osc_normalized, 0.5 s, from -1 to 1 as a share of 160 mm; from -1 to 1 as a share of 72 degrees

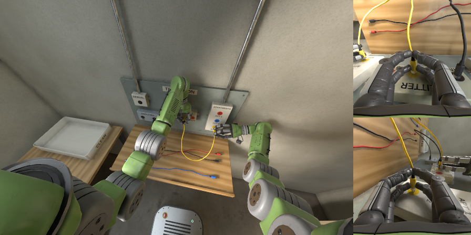R 590 -173 183, 1 93 -37, -3 37 93, 0, tips 18 -4 146, 18 5 147, -18 13 146, -18 -10 145. L 598 39 255, -3 -14 -99, 11 98 -14, 0, tips 19 6 146, 18 -7 148, -18 -8 145, -18 16 145. Base. Head 9 48. Camera 114 11 823, 66 11 -75, 16 -99 0

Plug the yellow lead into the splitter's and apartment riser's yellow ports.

[0.030, 0.000, 0.003, 0.000, 0.000, 0.000, 1.00, 0.000, 0.000, 0.000, 0.000, 0.000, 0.000, 0.000, 0.000, 0.000, 0.000, 0.000, 0.006, 0.024, 0.002, -0.004, 0.000, 0.000, 0.000, 1.00, 0.000, 0.000, 0.000, 0.000, 0.000, 0.000, 0.000, 0.000, 0.000, 0.000, 0.000, 0.000, -0.002, 0.000, 0.000, 0.000, 0.000]
